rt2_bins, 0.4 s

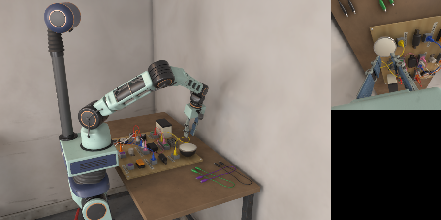R 552 70 158, -4 28 -96, -99 -12 1, 34. Base. Camera -200 -1309 873, 38 86 -35, 91 -41 -1

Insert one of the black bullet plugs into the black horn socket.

0 166 66 123 169 131 104 193 128 128 128
